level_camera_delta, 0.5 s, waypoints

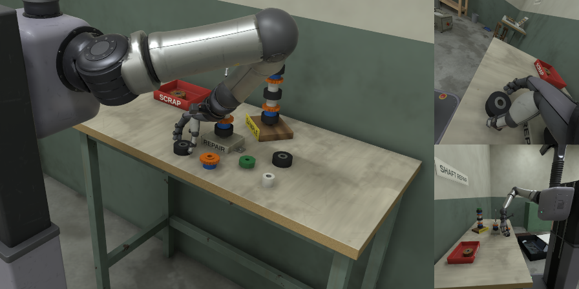R -60 572 1038, -29 94 -17, -50 0 86, 62, tips 13 2 105, 20 76 106, 5 77 106, -8 34 55. Base. Camera 1396, 2 48 87, 100 -4 0

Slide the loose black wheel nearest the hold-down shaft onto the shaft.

R500509499500500500491t500507500i500493500m500492500r500500500 B500500500
